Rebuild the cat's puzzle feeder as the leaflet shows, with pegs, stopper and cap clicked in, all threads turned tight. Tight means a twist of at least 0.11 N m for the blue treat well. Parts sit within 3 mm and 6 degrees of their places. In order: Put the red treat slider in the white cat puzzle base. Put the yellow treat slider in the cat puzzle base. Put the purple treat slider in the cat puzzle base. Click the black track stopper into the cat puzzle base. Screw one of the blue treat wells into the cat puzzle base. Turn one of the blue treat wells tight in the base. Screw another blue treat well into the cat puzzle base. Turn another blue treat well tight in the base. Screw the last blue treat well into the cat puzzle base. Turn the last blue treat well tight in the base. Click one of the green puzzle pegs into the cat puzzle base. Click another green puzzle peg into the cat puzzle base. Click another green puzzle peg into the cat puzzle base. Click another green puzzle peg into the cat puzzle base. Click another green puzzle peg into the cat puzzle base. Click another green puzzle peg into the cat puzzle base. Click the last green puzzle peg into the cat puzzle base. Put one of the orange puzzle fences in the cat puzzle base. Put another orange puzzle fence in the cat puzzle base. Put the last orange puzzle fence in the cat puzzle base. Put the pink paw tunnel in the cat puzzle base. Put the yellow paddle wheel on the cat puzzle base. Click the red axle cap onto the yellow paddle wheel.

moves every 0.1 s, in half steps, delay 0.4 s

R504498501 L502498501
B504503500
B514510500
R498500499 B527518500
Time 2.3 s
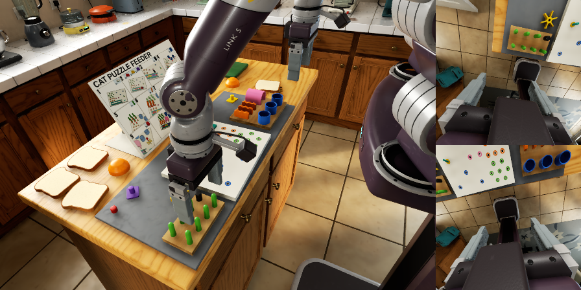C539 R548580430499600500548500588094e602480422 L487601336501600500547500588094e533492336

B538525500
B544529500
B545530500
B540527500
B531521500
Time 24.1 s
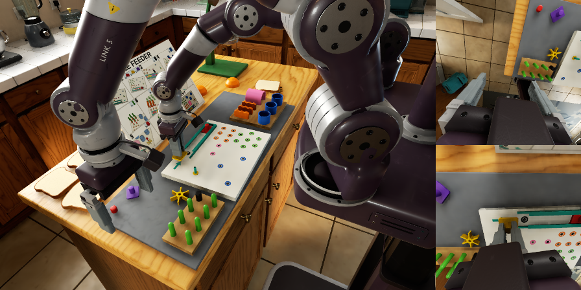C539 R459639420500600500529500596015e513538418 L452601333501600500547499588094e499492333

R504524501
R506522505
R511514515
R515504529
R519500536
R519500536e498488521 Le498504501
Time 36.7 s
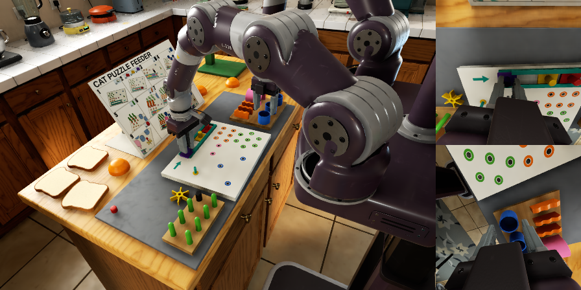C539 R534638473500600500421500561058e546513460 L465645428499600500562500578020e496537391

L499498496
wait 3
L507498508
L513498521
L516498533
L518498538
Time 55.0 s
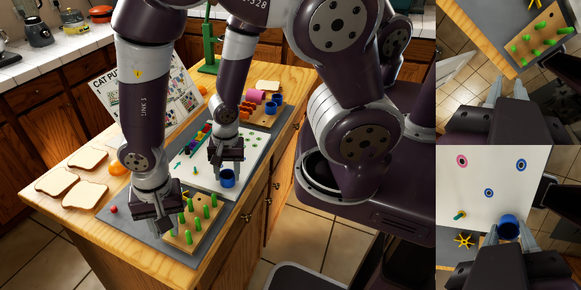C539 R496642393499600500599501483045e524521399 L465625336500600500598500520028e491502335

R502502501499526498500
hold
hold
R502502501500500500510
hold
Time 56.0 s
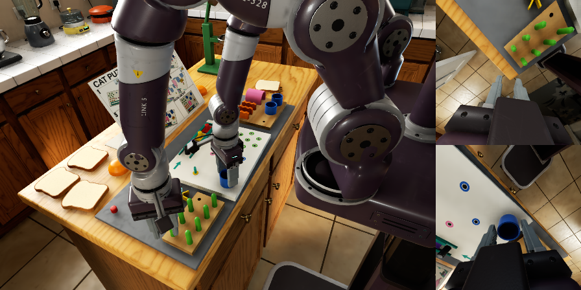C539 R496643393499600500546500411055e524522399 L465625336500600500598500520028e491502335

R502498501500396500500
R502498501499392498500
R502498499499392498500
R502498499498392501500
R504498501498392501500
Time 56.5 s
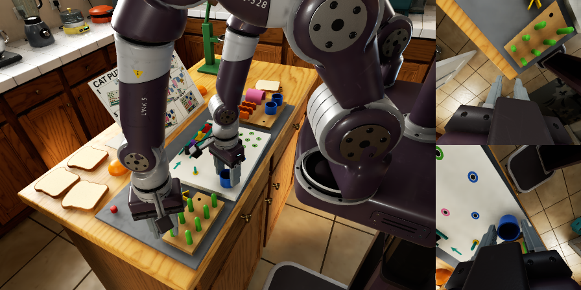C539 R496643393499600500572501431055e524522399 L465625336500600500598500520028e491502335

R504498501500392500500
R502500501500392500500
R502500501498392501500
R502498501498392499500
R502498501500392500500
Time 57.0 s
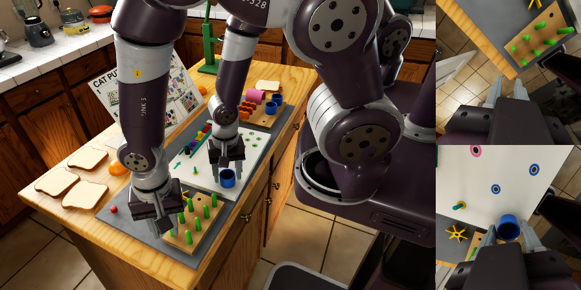C539 R496643393500600500597500524055e524522399 L465625336500600500598500520028e491502335

R502498501500392500500
R502498501500392500500
R502498501500392500500
R502498501500392500500
R502498499498392501500
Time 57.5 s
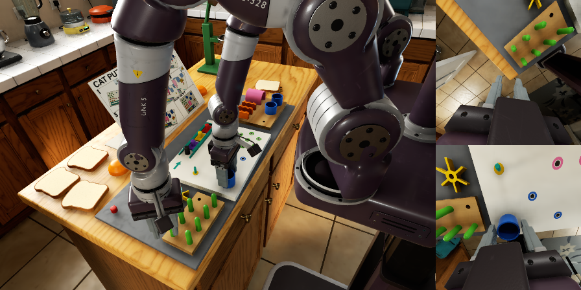C539 R496643393500600500531500595055e524522399 L465625336500600500598500520028e491502335

R502498499498400501500
R502498501500438500500
hold
R502500501500496500500
R504500501500500500497
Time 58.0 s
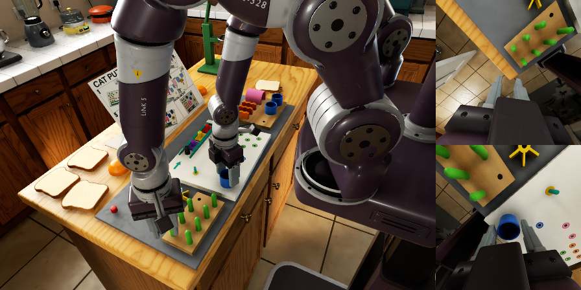C539 R496643393500600500436500577055e524522399 L465625336500600500598500520028e491502335

hold
R502498501500502500497
hold
R502498501500500500497
hold
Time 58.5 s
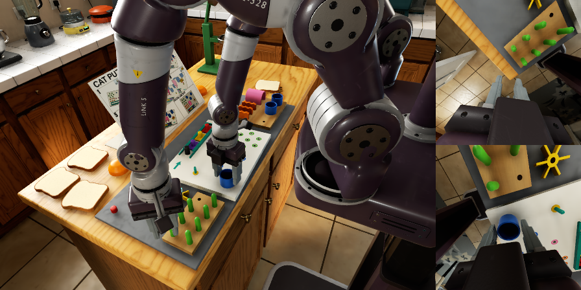C539 R496643393500600500417500556052e524522399 L465625336500600500598500520028e491502335

R502498499501500502497
hold
R502498499500506500500
R502498501500544500500
R502498501501586502500
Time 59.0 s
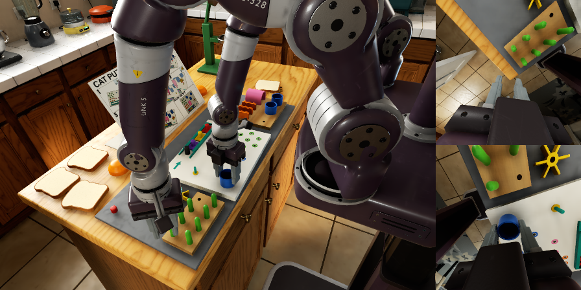C539 R496643393500600500417500556046e524522399 L465625336500600500598500520028e491502335

R502498501500604500500
R502498501500608500500
R502498501501608502500
R502498501501608502500
R502498501500608500500
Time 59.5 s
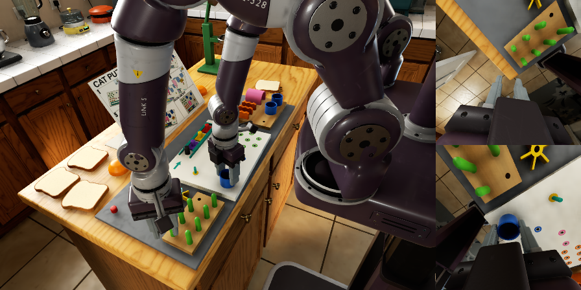C539 R496643393500600500439500580046e524522399 L465625336500600500598500520028e491502335

R502498501502608499500
R502498501502606499500
R502498501501606502500
R502498501501608502500
R503500503502608499500
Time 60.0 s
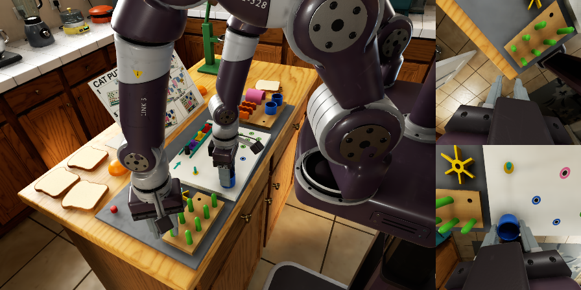C539 R496643392500600500535500594046e524522399 L465625336500600500598500520028e491502335

R503500503502608499500
R503500503500608500500
R503498503500608500500
R505498503502608499500
R505498503502608499500
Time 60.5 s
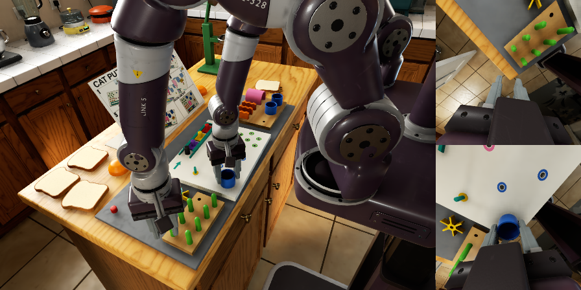C539 R496643392500600500598500520046e524522399 L465625336500600500598500520028e491502335

R505498503502600499509
R505498503502564499500
hold
hold
R502500499501492502500
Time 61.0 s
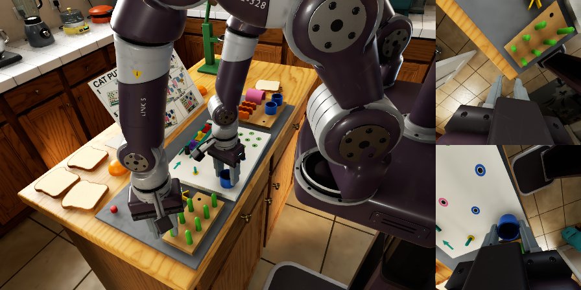C539 R496643392500600500569500428046e524522399 L465625336500600500598500520028e491502335

R502500499500454500500
R502498501498414501500
R502498501498396501500
R502498501500394500500
R502498501500392500500
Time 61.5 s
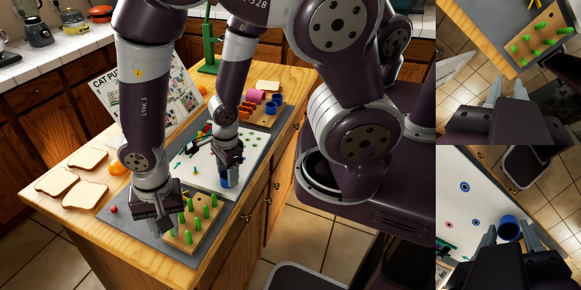C539 R496643393500600500548500412055e524522399 L465625336500600500598500520028e491502335

R502498499498392501500
R502498501498392501500
R502498501500392500500
R504498501500392500500
R504498501499392498500
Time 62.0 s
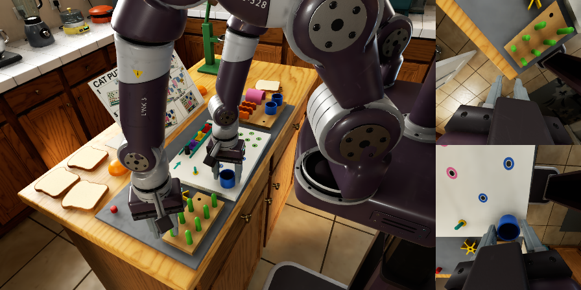C539 R496643393500600500599500484055e524522399 L465625336500600500598500520028e491502335

R502498501499394498500
R500500500498392501500
R502500501498392501500
R504498501500392500500
R502498501500394500500
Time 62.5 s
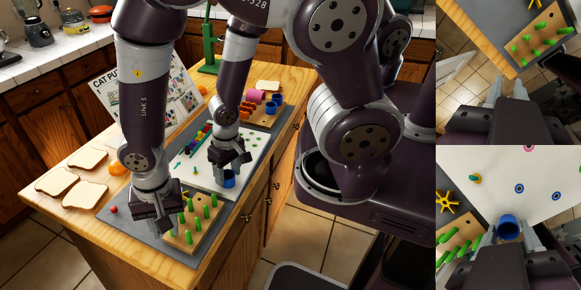C539 R497643393500600500566500575055e524522399 L465625336500600500598500520028e491502335

R502498501500392500500
R502498501500392500500
R502498499498400501500
R502498499498438501500
R502498501500478500500
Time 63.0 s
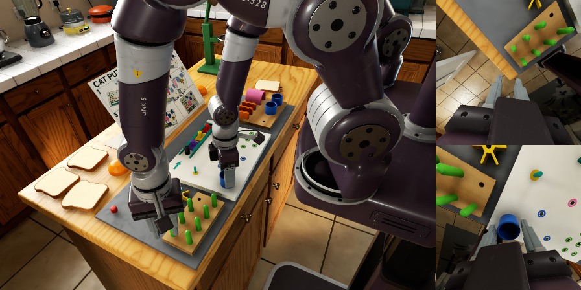C539 R496643393500600500471500596055e524523399 L465625336500600500598500520028e491502335

hold
R502498501500500500497
hold
R502500501500500500497
hold
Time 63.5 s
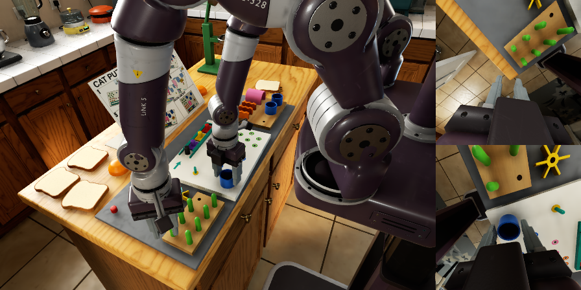C539 R496643393500600500417500556055e524523399 L465625336500600500598500520028e491502335

R504498501501500502497
hold
R502498501500502500497
hold
R502498501500506500500
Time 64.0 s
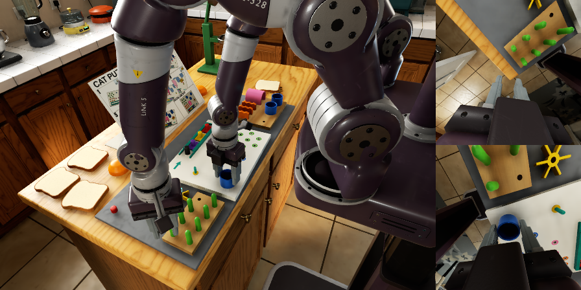C539 R496643393500600500417500556049e524523399 L465625336500600500598500520028e491502335

R502498501500540500500
R502498501500578500500
R502498501500596500500
R502498501500600500500
R502498501500600500500
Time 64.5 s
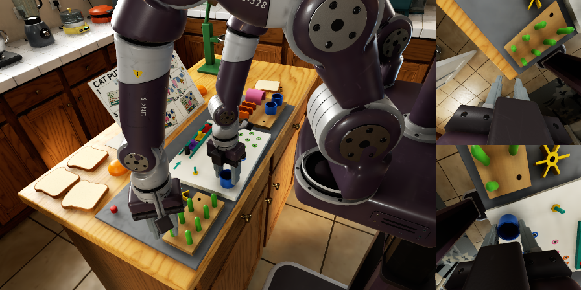C539 R496643393500600500418500557045e524523399 L465625336500600500598500520028e491502335

R502498501502600499500
R502498501502600499500
R502498501501600502500
R502498501501598502500
R502498501502598499500
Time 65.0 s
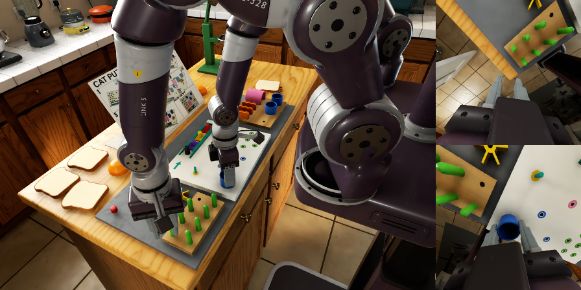C539 R496643393500600500488500599045e524523399 L465625336500600500598500520028e491502335

R502498501502600499500
R502498501501600502500
R502498501501600502500
R502498501500598500500
R502500501502598499500
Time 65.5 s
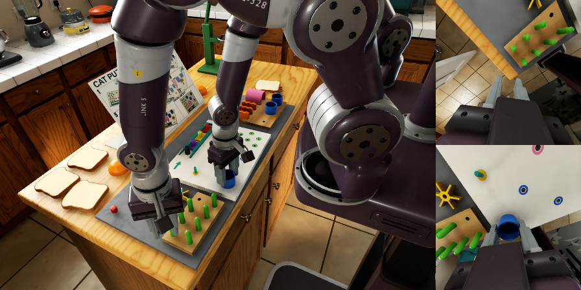C539 R496644392500600500573500569045e524523399 L465625336500600500598500520028e491502335

R503498503502600499500
R503498503500600500500
R502498501500592500500
R504498501502558499500
hold
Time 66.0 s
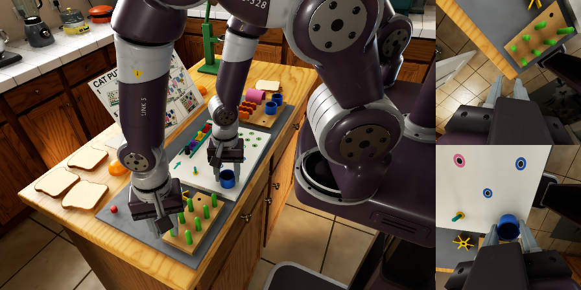C539 R496644392500600500598500483045e524523399 L465625336500600500598500520028e491502335

R502498501500504500500
hold
hold
hold
hold
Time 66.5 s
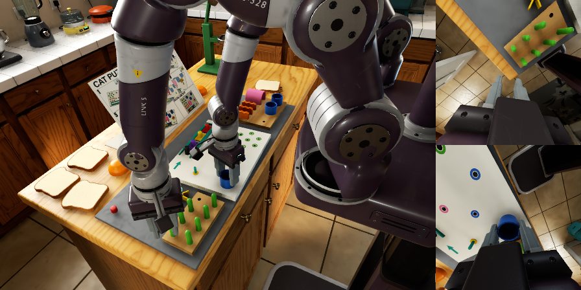C539 R496644393500600500569500428045e524523399 L465625336500600500598500520028e491502335

hold
R503498503
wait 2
R503498503500526500500
R503500503500548500500
R502500501501540502500
R502498501500524500500
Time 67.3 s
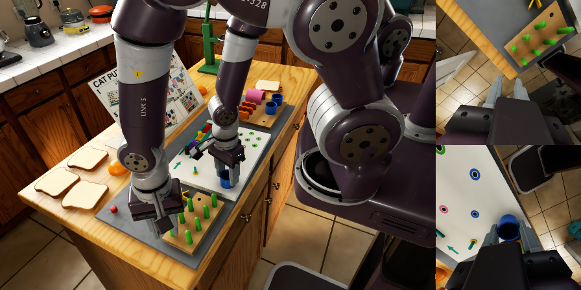C539 R496644393500600500569500428045e524523399 L465625336500600500598500520028e491502335

hold
R501498502500504500500
hold
hold
hold
